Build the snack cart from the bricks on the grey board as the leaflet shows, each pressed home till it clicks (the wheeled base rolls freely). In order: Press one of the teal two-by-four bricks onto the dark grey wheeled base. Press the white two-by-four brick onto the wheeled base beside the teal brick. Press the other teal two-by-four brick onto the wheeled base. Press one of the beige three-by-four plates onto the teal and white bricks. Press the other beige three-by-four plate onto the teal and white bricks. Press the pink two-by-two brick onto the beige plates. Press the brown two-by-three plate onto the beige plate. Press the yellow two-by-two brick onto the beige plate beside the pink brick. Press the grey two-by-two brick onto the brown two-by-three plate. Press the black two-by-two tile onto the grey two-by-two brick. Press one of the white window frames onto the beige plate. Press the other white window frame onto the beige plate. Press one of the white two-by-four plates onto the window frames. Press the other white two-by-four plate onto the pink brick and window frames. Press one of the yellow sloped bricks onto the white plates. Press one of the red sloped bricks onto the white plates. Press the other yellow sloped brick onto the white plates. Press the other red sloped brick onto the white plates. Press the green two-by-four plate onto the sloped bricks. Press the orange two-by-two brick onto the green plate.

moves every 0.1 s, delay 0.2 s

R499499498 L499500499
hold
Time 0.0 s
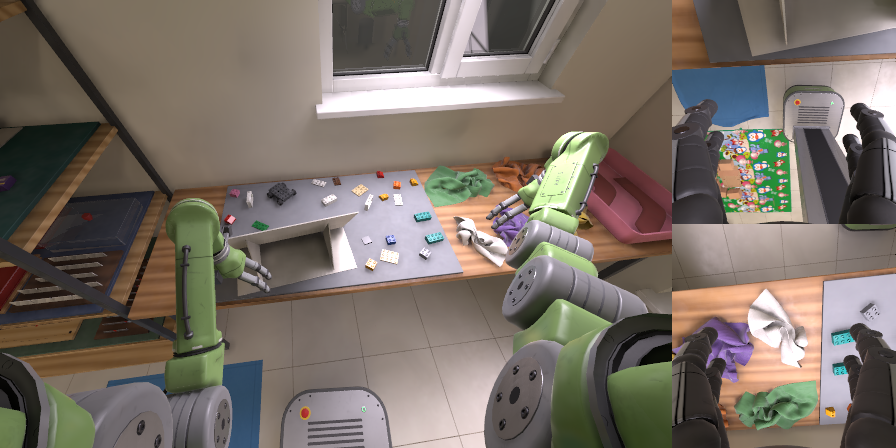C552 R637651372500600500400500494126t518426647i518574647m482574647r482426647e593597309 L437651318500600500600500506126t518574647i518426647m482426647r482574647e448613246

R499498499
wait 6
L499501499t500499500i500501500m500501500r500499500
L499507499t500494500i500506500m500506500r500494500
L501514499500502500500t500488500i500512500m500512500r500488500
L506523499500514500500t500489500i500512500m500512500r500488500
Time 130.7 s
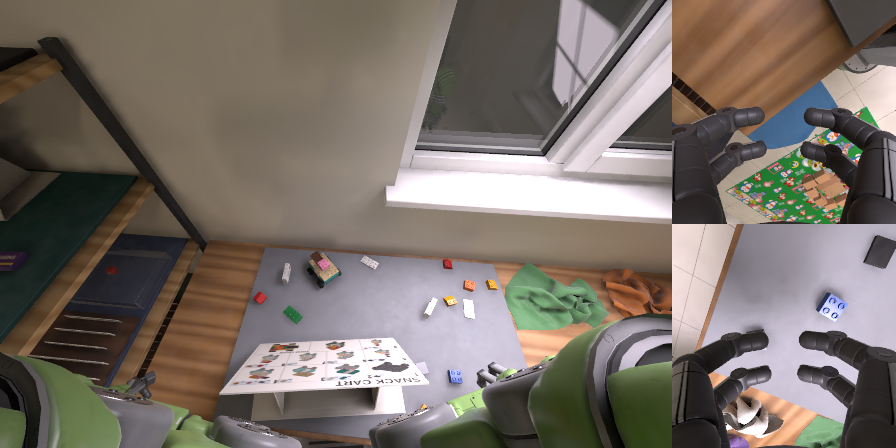C552 R600692263500600500455500589026t518479631i518521631m482520630r482479630e528642240 L384692254500600501570500429034t519525631i518475631m482476630r482524630e459636238

hold
B496506503
B487516509
B477529516
R495497495500500499500 B470539521
B466545525
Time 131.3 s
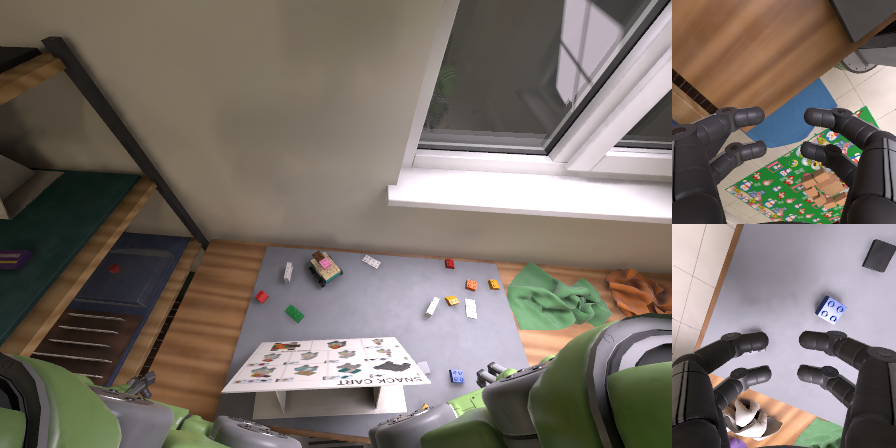C552 R599693262499600499455500589026t518479631i518521631m482520630r482479630e526642238 L383691253499600500570500429034t519525631i518475631m482476630r482524630e457635236

B464546526
B465544524
B471537520
B479527515
B489514509
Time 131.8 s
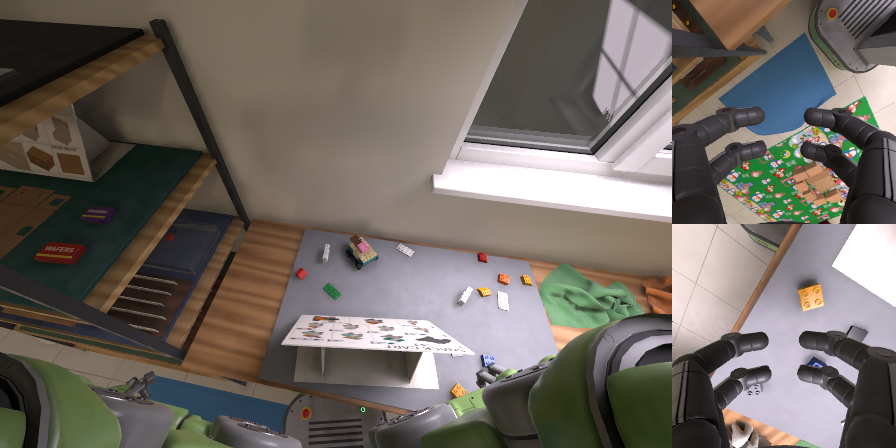C552 R601691263500600500455501589026t518479631i518521631m482520630r482479630e531642241 L385693255501600501570500429034t519525631i518475631m482476630r482524630e462636239

hold
hold
hold
hold
hold
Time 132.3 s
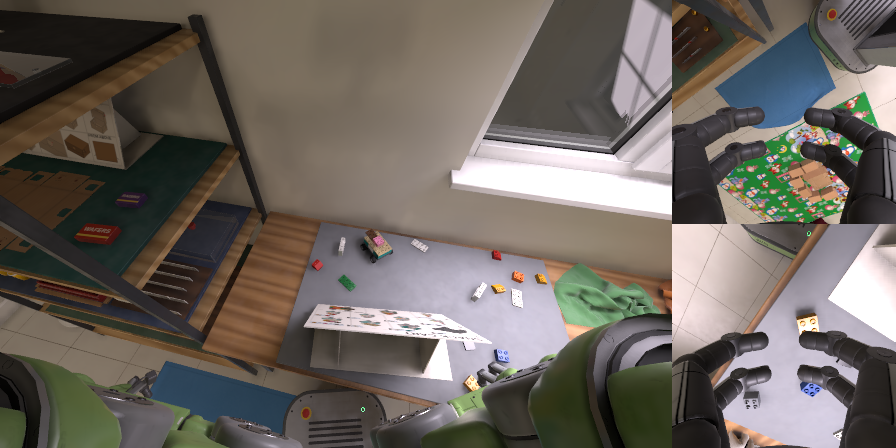C552 R601692263500600499455500589026t518479631i518521631m482520630r482479630e529642240 L385692255500600501570500428034t519525631i518475631m482476630r482524630e460636239

hold
hold
hold
hold
hold
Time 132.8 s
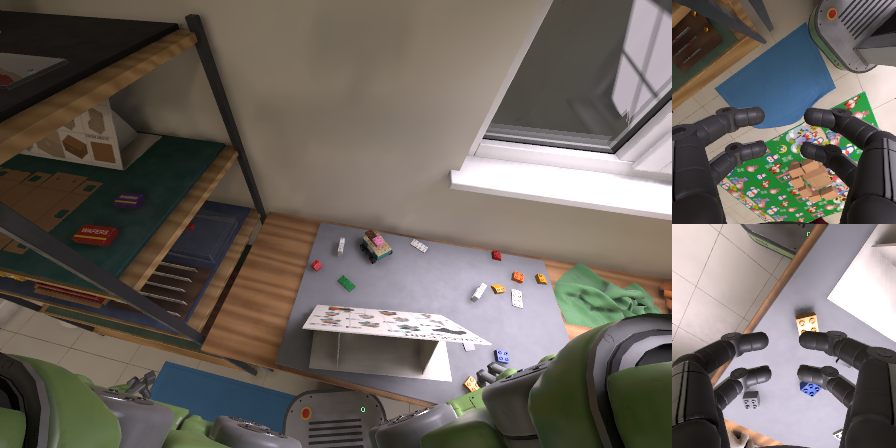C552 R601692263500600500455500589026t518479631i518521631m482520630r482479630e529642240 L385692254500600501570500428034t519525631i518475631m482476630r482524630e460636239

R500502501500494500500t500501499i500498499m500498499r500502499
R498503501500485500500t500504498i500494498m500495498r500505498
R496505502500474500500t500501500i500498500m500499500r500501500
R497506502501464499500t500503499i500495498m500496499r500504499
R497506503501459499500t500499501i500502501m500502501r500498501
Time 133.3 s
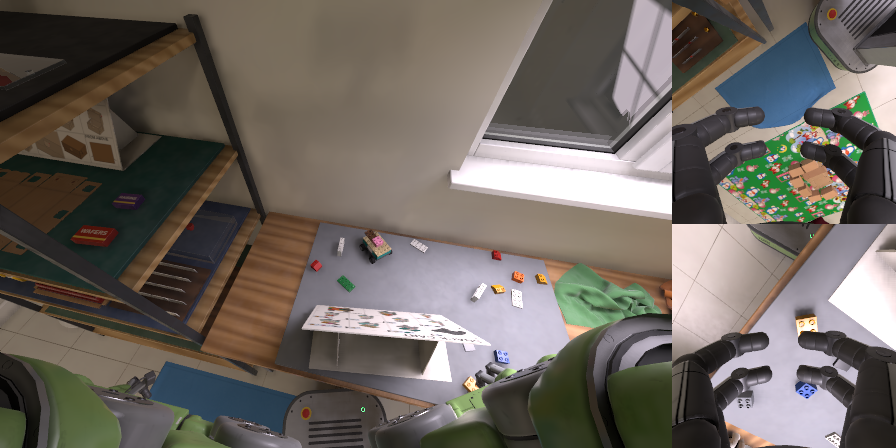C552 R600693263500600499446500584023t518481630i518519630m482519629r482481629e528642239 L384692254500600500570500429034t519525631i518475631m482476630r482524630e459636238

R497506503501457500500m500502501r500498501
R497507503501456500500
R497506502501456500500r500499501
R497505502501456500500
R498505502501456500500
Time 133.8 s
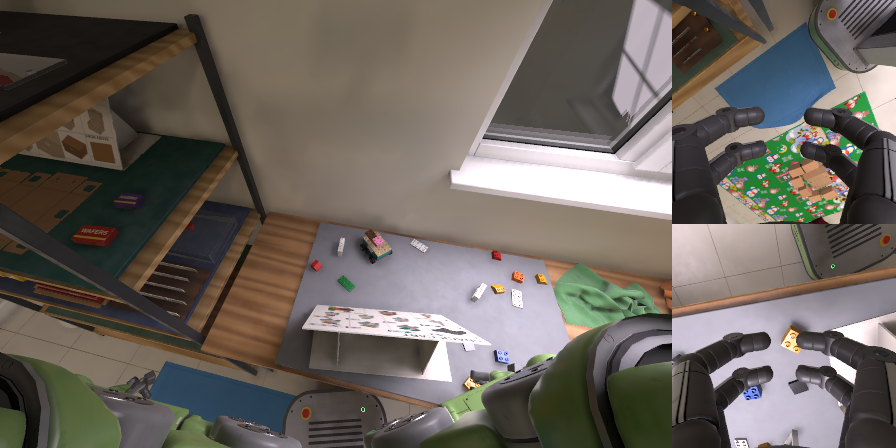C552 R598696264500600501404500527022t518481630i518519630m482519630r482481630e526641238 L384692254500600501570500429034t519525631i518475631m482476630r482524630e459636238

R497506502501456500500
R498505503501456500500
R498506502501456500500
R498506502501456500500
R497505502500455500500
